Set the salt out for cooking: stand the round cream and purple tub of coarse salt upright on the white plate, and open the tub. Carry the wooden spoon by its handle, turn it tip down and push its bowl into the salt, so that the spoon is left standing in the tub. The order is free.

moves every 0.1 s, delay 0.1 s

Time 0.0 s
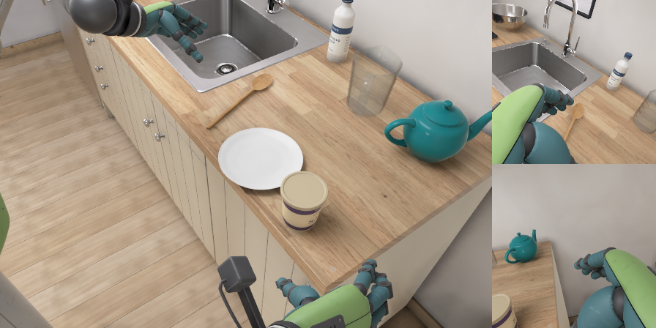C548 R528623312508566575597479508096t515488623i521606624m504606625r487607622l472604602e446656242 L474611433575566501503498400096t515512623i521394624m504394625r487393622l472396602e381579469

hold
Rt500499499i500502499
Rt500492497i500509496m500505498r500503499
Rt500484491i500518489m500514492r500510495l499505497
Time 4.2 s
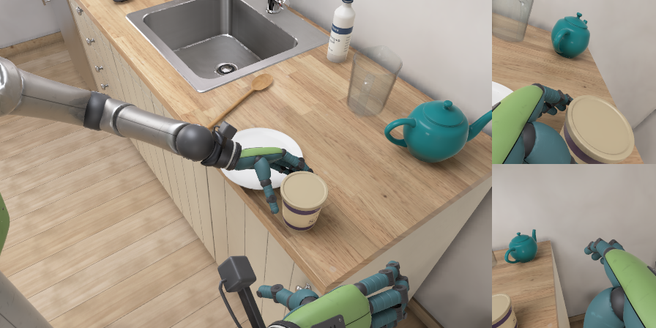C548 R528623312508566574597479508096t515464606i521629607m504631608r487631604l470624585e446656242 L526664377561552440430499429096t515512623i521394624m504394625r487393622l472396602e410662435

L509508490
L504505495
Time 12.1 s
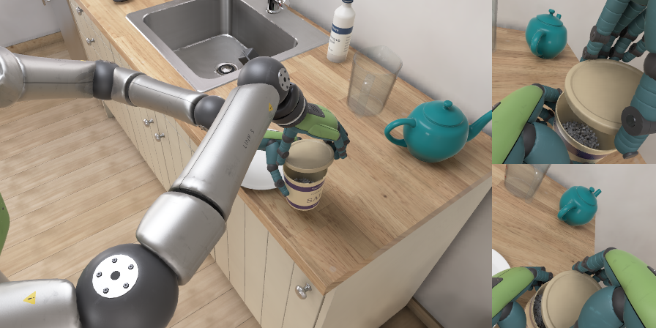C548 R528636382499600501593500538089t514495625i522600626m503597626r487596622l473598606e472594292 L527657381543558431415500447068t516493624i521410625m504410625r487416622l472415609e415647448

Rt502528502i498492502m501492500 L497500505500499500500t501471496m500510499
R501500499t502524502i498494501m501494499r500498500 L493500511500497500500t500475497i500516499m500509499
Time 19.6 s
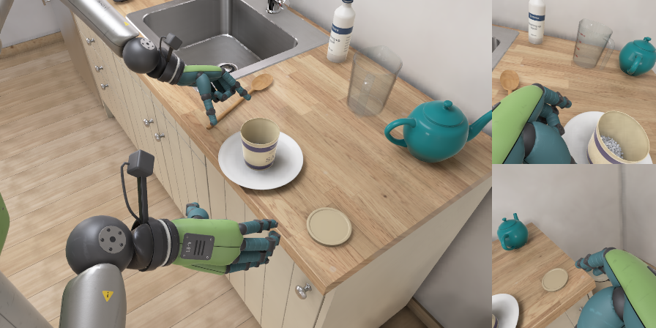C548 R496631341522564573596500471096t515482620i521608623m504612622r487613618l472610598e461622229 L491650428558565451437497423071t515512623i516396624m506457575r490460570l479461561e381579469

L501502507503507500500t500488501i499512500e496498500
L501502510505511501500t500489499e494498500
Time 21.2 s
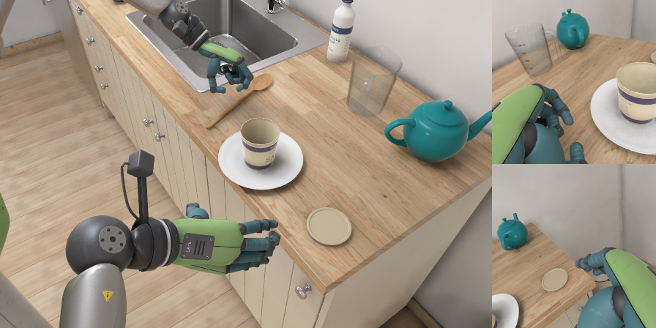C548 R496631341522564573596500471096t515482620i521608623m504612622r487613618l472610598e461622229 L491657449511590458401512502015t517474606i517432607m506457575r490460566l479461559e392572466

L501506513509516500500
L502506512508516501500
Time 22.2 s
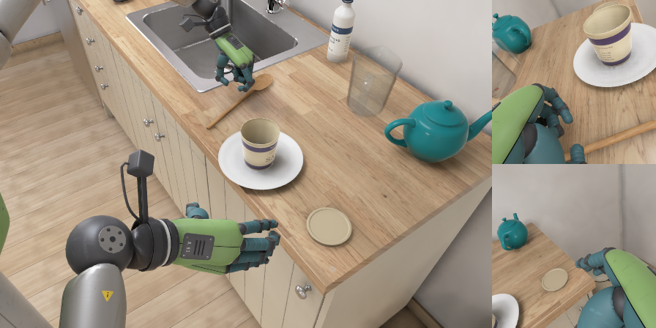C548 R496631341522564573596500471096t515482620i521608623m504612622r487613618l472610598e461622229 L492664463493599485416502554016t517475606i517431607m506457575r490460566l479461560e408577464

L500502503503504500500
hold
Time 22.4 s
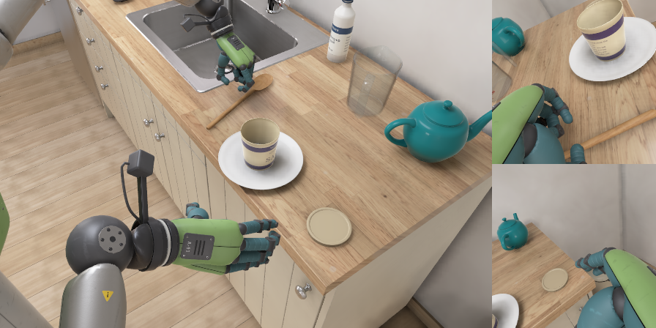C548 R496631341522564573596500471096t515482620i521608623m504612622r487613618l472610598e461622229 L492665464492599488419500558016t517475606i517431607m506457575r490460566l479461560e409577463

hold
hold
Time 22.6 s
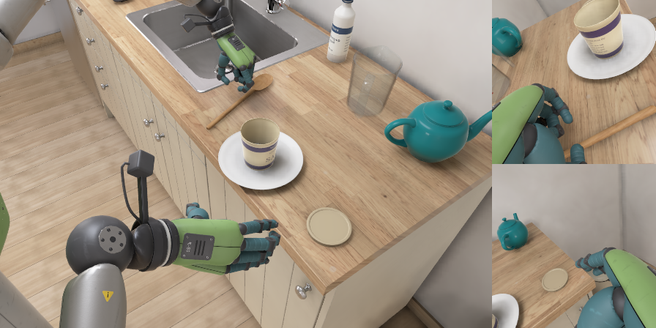C548 R496631341522564573596500471096t515482620i521608623m504612622r487613618l472610598e461622229 L492665464492599489419500558016t517475606i517431607m506457575r490460566l479461560e409576463

L500509499
L500517498500501500500
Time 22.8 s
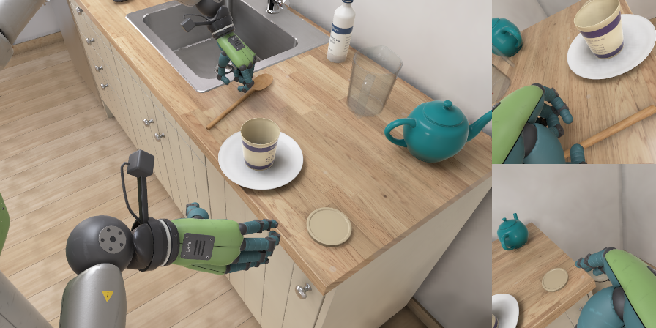C548 R496631341522564573596500471096t515482620i521608623m504612622r487613618l472610598e461622229 L492666464492599489419500558016t517475606i517431607m506457575r490460566l479461560e410577463

L500524497
L501525497500501500500
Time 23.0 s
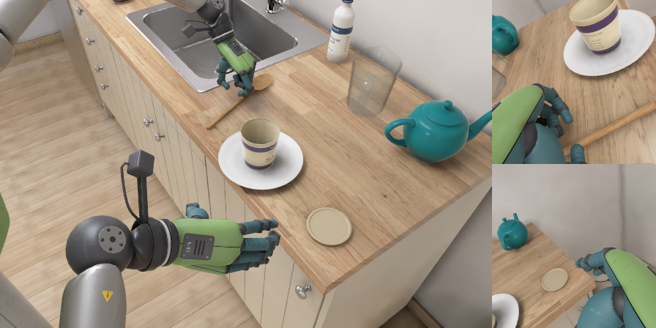C548 R496631341522564573596500471096t515482620i521608623m504612622r487613618l472610598e461622229 L492671463492599489419500559016t517475606i517431607m506457575r490460566l479461560e411579463

L500522498
L500518499
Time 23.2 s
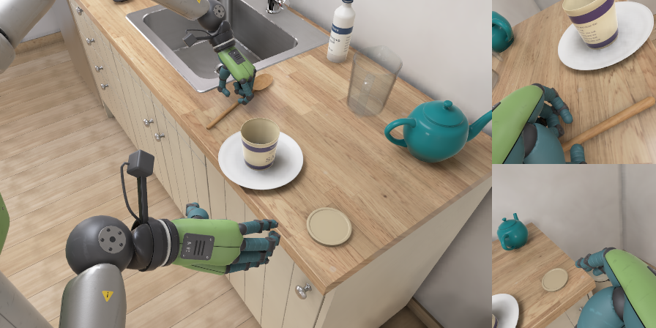C548 R496631341522564573596500471096t515482620i521608623m504612622r487613618l472610598e461622229 L492676463492599489420500559016t517475606i517431607m506457575r490460566l479461560e413582463

L500514500
L500511500
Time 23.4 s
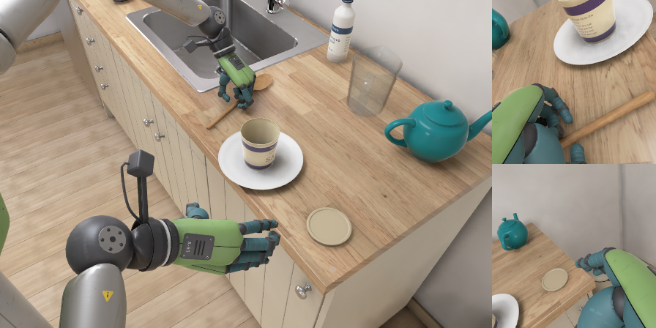C548 R496631341522564573596500471096t515482620i521608623m504612622r487613618l472610598e461622229 L492679463492599489419500559016t517475606i517431607m506457575r490460566l479461560e414584463

L500506500
L500502499
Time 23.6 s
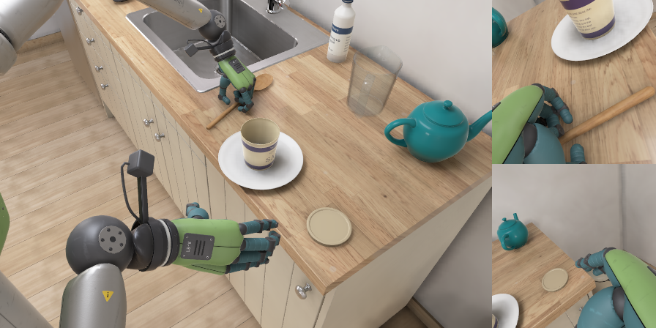C548 R496631341522564573596500471096t515482620i521608623m504612622r487613618l472610598e461622229 L492681463492599489419500559016t517475606i517431607m506457575r490460566l479461560e415585463

Li500499500
hold
hold
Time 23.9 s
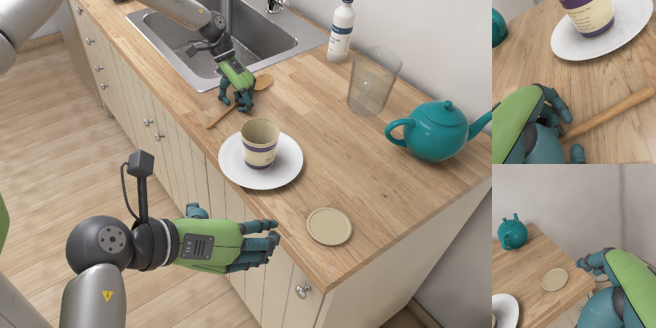C548 R496631341522564573596500471096t515482620i521608623m504612622r487613618l472610598e461622229 L492681463492599489419500559017t517475606i517431607m506457575r490460566l479461560e415585463

L500502500
L500503500
L500503500i499499501
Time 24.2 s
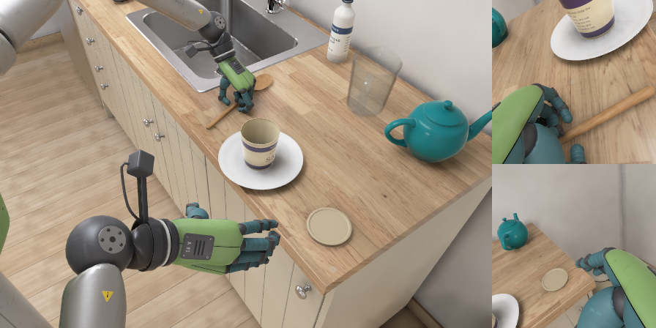C548 R496631341522564573596500471096t515482620i521608623m504612622r487613618l472610598e461622229 L492681463492599489419500559017t517476606i517431607m506457575r490460566l479461560e415585463

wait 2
Lt501495500i500504501
hold
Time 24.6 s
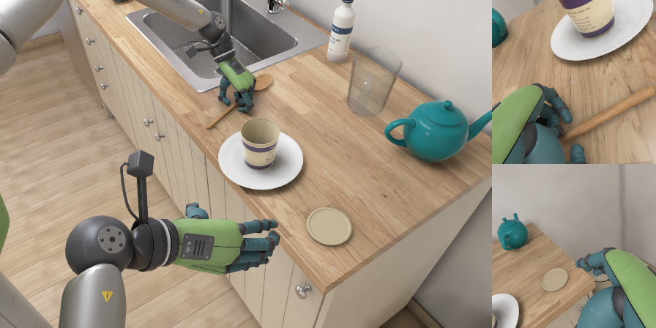C548 R496631341522564573596500471096t515482620i521608623m504612622r487613618l472610598e461622229 L492681462492599489419501559014t517474606i517432607m506457575r490460566l479461560e415585463

hold
Li500504500
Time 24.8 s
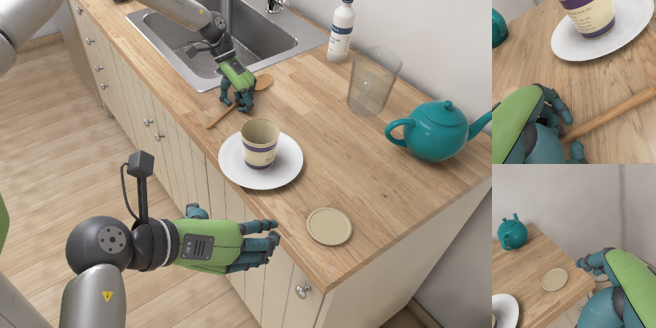C548 R496631341522564573596500471096t515482620i521608623m504612622r487613618l472610598e461622229 L492681462492599489419501559010t517471606i517434607m506457575r490460566l479461560e415585463

Li500504501
Lt500498501i500504501
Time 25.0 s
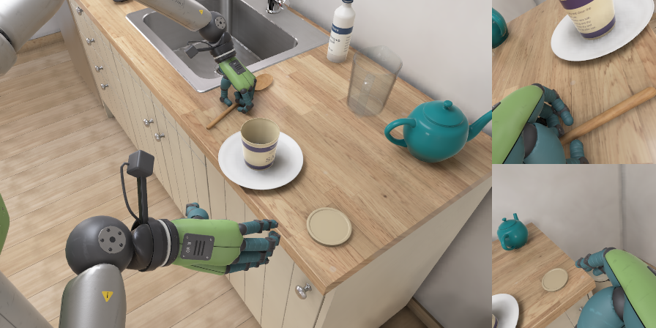C548 R496631341522564573596500471096t515482620i521608623m504612622r487613618l472610598e461622229 L492681462492599489419501559009t518470606i518436607m506457574r490460566l479461560e415585463

Lt500497501i500504501
Lt500497500i501504500
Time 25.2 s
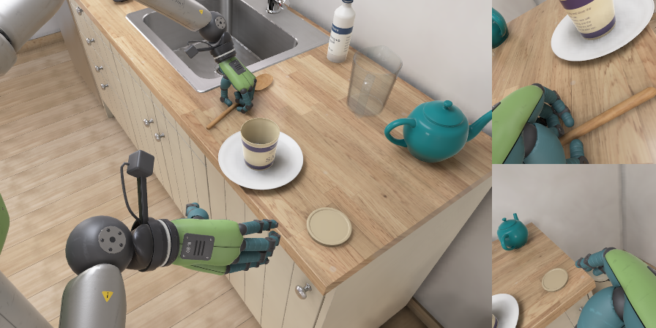C548 R496631341522564573596500471096t515482620i521608623m504612622r487613618l472610598e461622229 L492681462492599489419501559006t518469607i518439608m506457574r490460566l479461560e415585463

Lt500497500i501505500
Lt500497500i501505500
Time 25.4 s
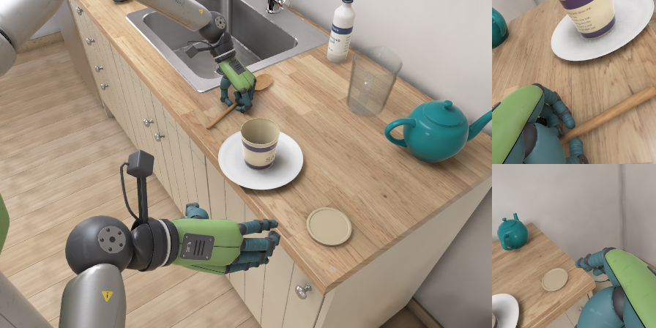C548 R496631341522564573596500471096t515482620i521608623m504612622r487613618l472610598e461622229 L492681463492599489419501559003t518467606i519441607m506457574r490460566l479461560e415585463

Lt500497500
Lt500501500i499500500
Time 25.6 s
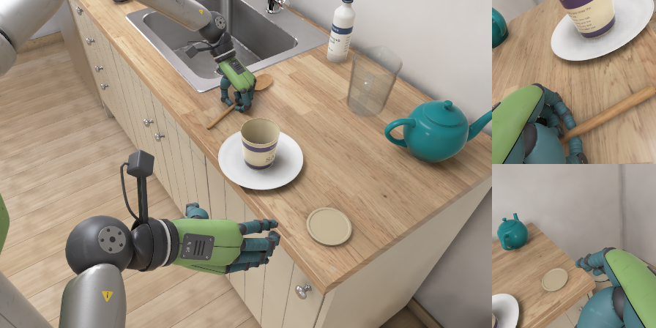C548 R496631341522564573596500471096t515482620i521608623m504612622r487613618l472610598e461622229 L492681463492599489419501559001t518466606i519443607m506457574r490460566l479461560e415585463

Lt501495497i501505497m500500498r500499498l500500498
Lt501488493i502512493m500500497r500500497
Lt502483490i503516490m500500497l501500497
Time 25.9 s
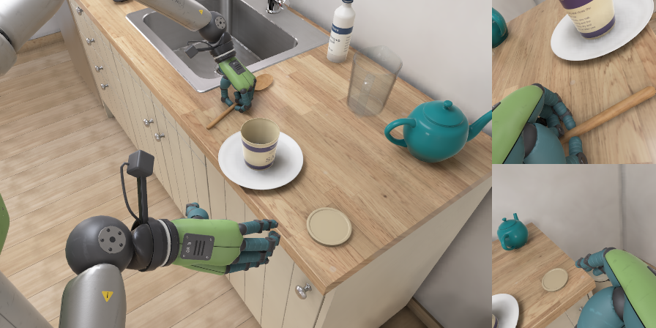C548 R496631341522564573596500471096t515482620i521608623m504612622r487613618l472610598e461622229 L492681463492599489419500559000t518465605i519444606m506457573r490460565l478461559e415585463

Lt502484491m500500497r500500497l501499497
Lt502483491i502516491m500500497r500500497
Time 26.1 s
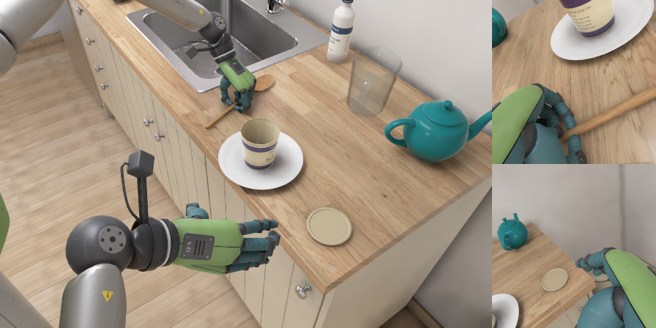C548 R496631341522564573596500471096t515482620i521608623m504612622r487613618l472610598e461622229 L492682463492599489419500559000t518464604i520444606m506457572r490460564l479461557e415585463

Lt502484492m500500497r500500497l501500498
Lm500500497r500500497l500500498
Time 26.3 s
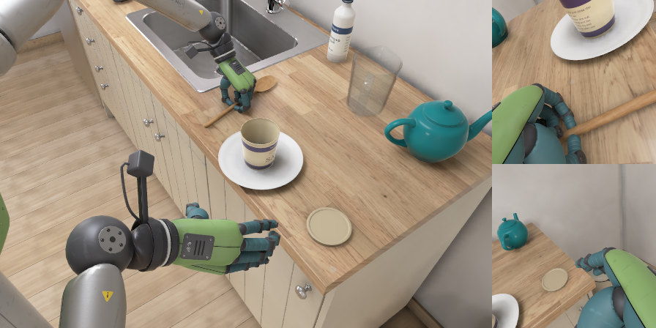C548 R496631341522564573596500471096t515482620i521608623m504612622r487613618l472610598e461622229 L492681462492599489419500559000t517464605i520444606m506457570r490460562l479460556e415585463

Lm500500497l500500498
Lm500500497r500500497l500500498
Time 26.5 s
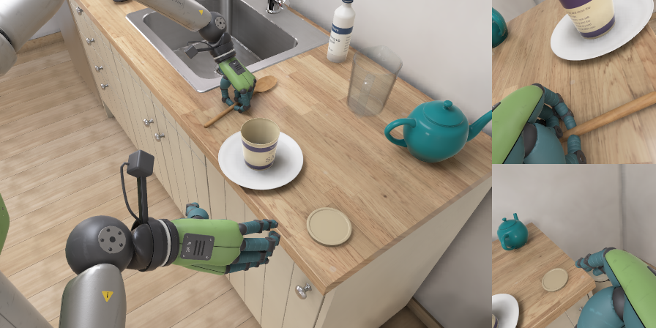C548 R496631341522564573596500471096t515482620i521608623m504612622r487613618l472610598e461622229 L492681462492599489419500559000t517464605i520444606m506457568r491460560l479460554e415585463

hold
Lm500500497r500499498l500499498e509494495
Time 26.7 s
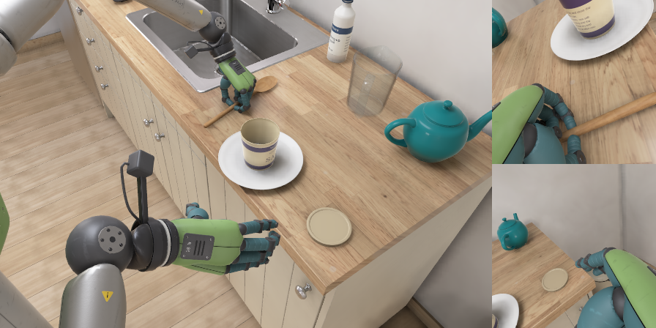C548 R496631341522564573596500471096t515482620i521608623m504612622r487613618l472610598e461622229 L492681462492599489419500559000t517464605i519444606m506457566r491460558l479460553e415585463

Le516488490
L500501501500501500500e517488489
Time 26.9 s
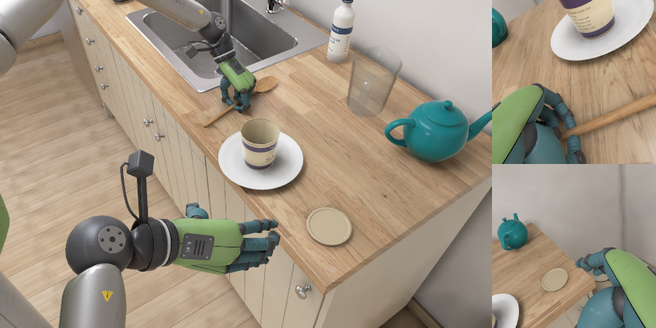C548 R496631341522564573596500471096t515482620i521608623m504612622r487613618l472610598e461622229 L492682462492599488419500559000t517464605i519444606m506457564r491460558l479460552e418582461

Lm500499499r499499499l500499499e517490489
Le518489487
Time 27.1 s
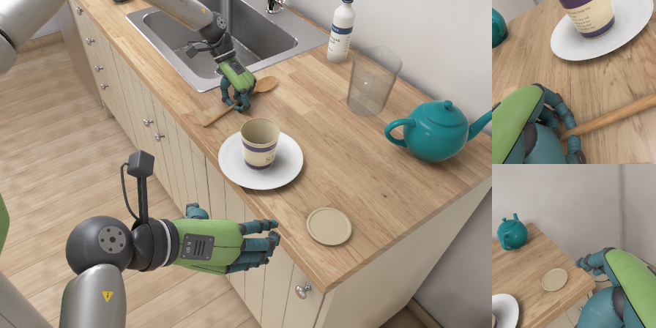C548 R496631341522564573596500471096t515482620i521608623m504612622r487613618l472610598e461622229 L492682462492599488420501560000t517464605i519444607m506457563r491459557l479459552e422580459

L500500501e517490487
L500493501499499500500t504483490m500499500r500498499e506491494
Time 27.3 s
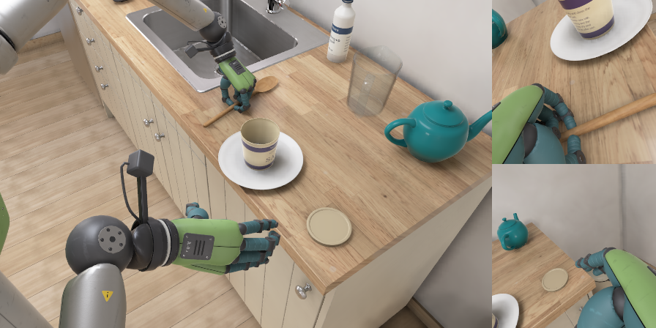C548 R496631341522564573596500471096t515482620i521608623m504612622r487613618l472610598e461622229 L492682462492599488420501560000t517464605i519444607m506456563r490459556l478458551e425578456

L500484501498498500500t503485492i502515491e496490499
L500473500496497500500t503489495i502511494m500499499l500500499
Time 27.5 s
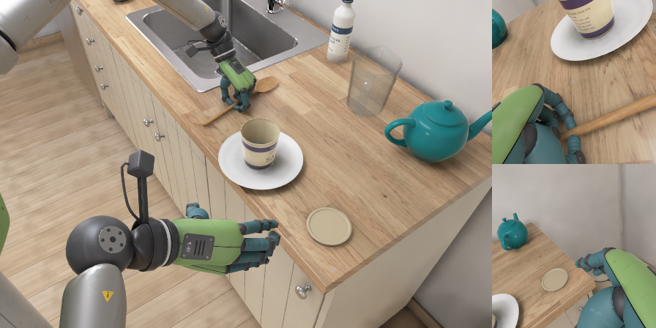C548 R496631341522564573596500471096t515482620i521608623m504612622r487613618l472610598e461622229 L492680463492599487419501559000t517464605i519444607m506455563r490458556l478458551e425576456

L501465498494496501500t502494497i501507496r500499499
L502459496491494501500
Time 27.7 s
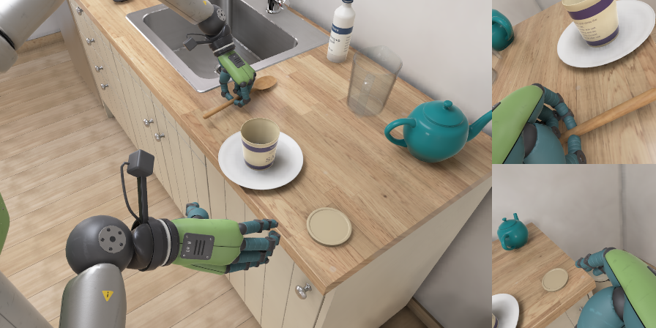C548 R496631341522564573596500471096t515482620i521608623m504612622r487613618l472610598e461622229 L492673462493598484418503557000t518465606i519444607m506455562r490457556l478458551e422572456

L503456493488492500500t502492496i502508496
L503454492485490500500t501489495i501510494
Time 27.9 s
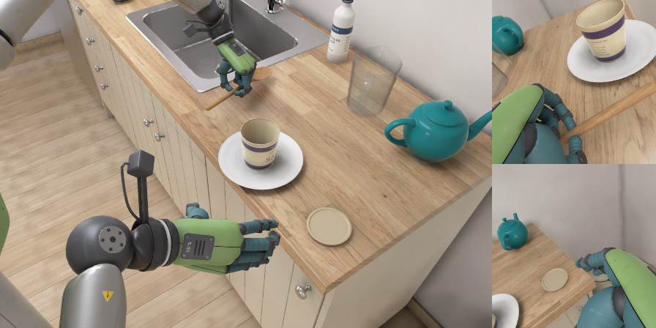C548 R496631341522564573596500471096t515482620i521608623m504612622r487613618l472610598e461622229 L493662460494596473414509551001t518465606i520444607m506455562r490456555l478458550e419568456

L503455491484490501500t501488494i501512493m500500501
L504455490484490501500t502486492i503513492r500500501l500500501
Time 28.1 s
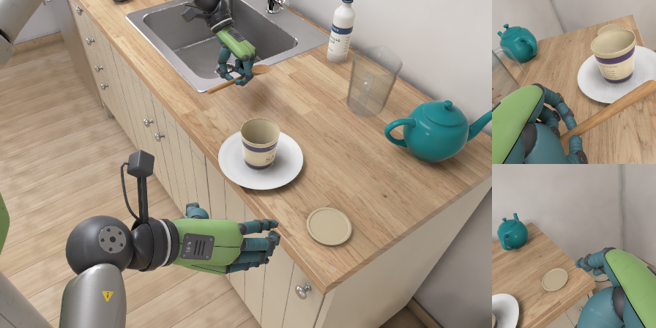C548 R496631341522564573596500471096t515482620i521608623m504612622r487613618l472610598e461622229 L493654459496593464412513545001t518465606i519444607m506455562r490456555l478458550e415565456

L504455490485490501500t502484491i503514490
L504456490485490500500t503482490i502516489
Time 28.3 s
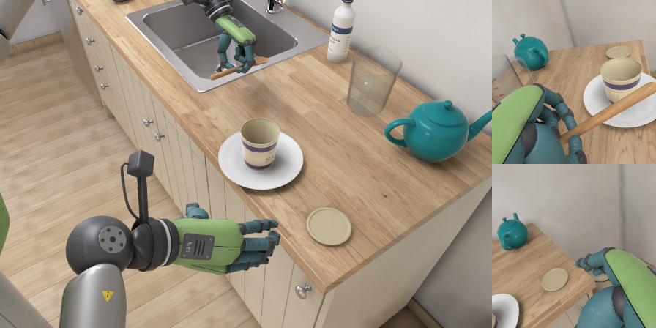C548 R496631341522564573596500471096t515482620i521608623m504612622r487613618l472610598e461622229 L494644456498588453409517537000t518465605i520445607m506455563r490457556l478458551e412561457

L504457489485490500500
L504462487484490500500l501500500
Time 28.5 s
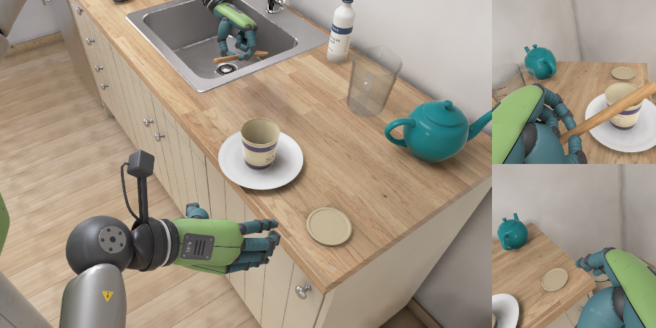C548 R496631341522564573596500471096t515482620i521608623m504612622r487613618l472610598e461622229 L496632453503581441406522525000t518464605i519445607m506455563r490456556l478458551e408559457

L505466486484490500500
L505472485485490501500
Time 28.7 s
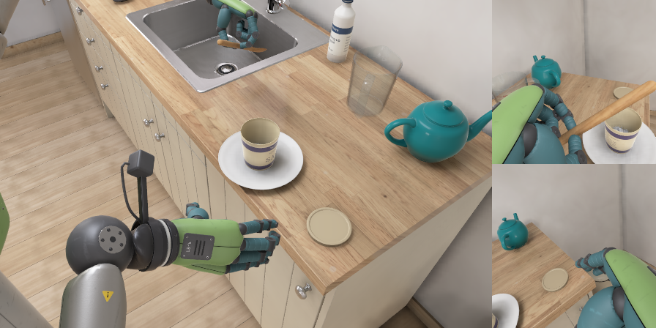C548 R496631341522564573596500471096t515482620i521608623m504612622r487613618l472610598e461622229 L497624449508573432404524515000t518464605i519445607m506455563r490456556l478458551e404557457

L506474483485490501500e488492499
L506478482485490500500t502487493i502513492m500500499r499500499e488495501
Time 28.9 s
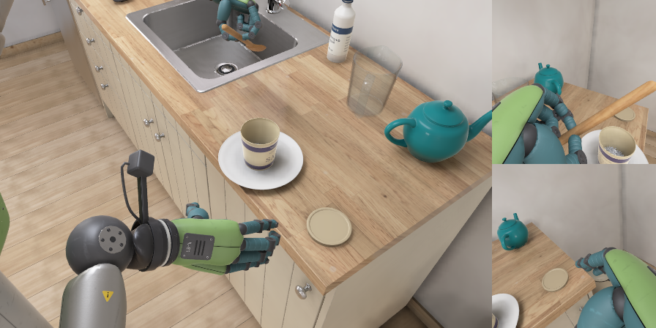C548 R496631341522564573596500471096t515482620i521608623m504612622r487613618l472610598e461622229 L498619446511567427403524508000t518464605i519445607m506455563r490456556l478458551e401555457

L506482481485490500500t501491496i501509495l500500499e486499503
L506485480484490500500t501493497i501507496e486502504
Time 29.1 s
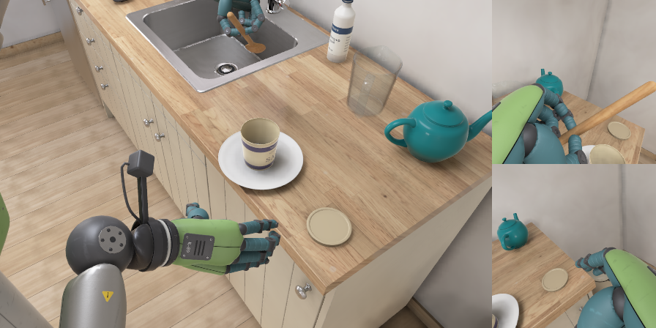C548 R496631341522564573596500471096t515482620i521608623m504612622r487613618l472610598e461622229 L499614442517558421403525498000t518465605i520445607m506455562r490457556l478458551e398555457

L506486479484490500500
L507489478485490500500
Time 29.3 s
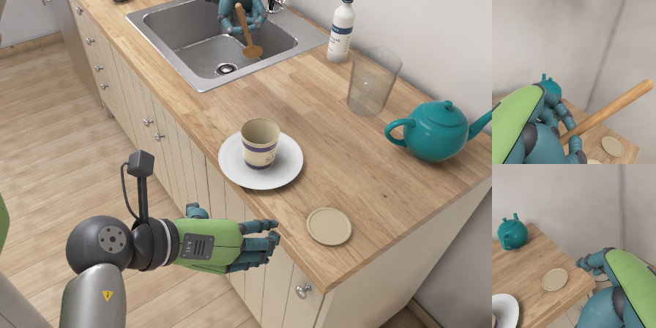C548 R496631341522564573596500471096t515482620i521608623m504612622r487613618l472610598e461622229 L501610437523548416404524487001t518465606i519444607m506455562r489457555l478458550e395555458

L508491477485490499500
L508493476485490499500
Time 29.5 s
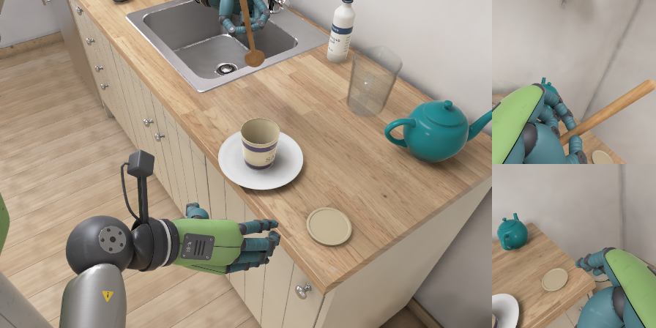C548 R496631341522564573596500471096t515482620i521608623m504612622r487613618l472610598e461622229 L503608432529539412405522478001t518465606i519444607m506455562r489457555l478458550e392558460

L508494476485490500500
L508497474484490500500
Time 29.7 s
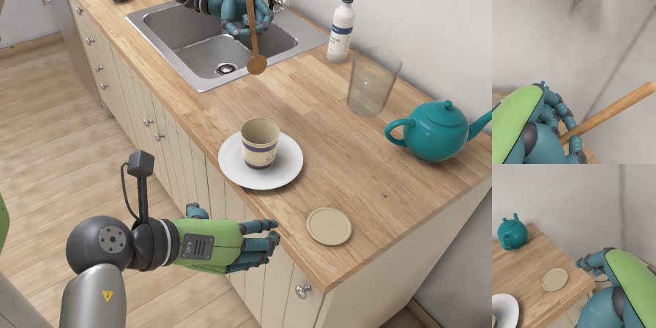C548 R496631341522564573596500471096t515482620i521608623m504612622r487613618l472610598e461622229 L505605426537526411408518466001t518465606i519444607m506455562r489457555l478458550e390563463

L509498474484490500500e491545517
L508500476487491500500t501492496i501508495m500500501l500500501e494550515
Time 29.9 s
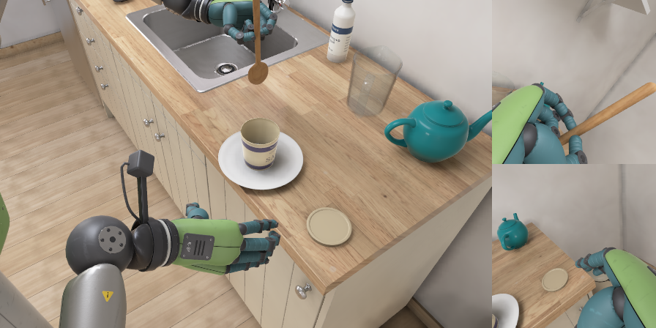C548 R496631341522564573596500471096t515482620i521608623m504612622r487613618l472610598e461622229 L507604421542517411410515460001t518465606i519444607m506455562r489457555l478458550e388573467

L506500480490493500500e496547511
L505499484490494500500e501533506
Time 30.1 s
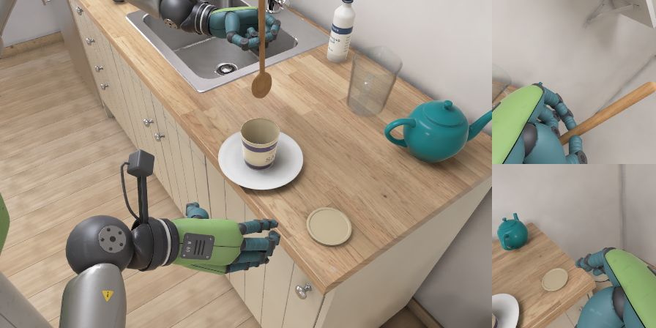C548 R496631341522564573596500471096t515482620i521608623m504612622r487613618l472610598e461622229 L509604416548508413413510452001t518465606i519444607m506455563r489457555l477458551e387583469

L505499484490494500500t501493497i501507496e509508500
L505499482490493500500l501500500
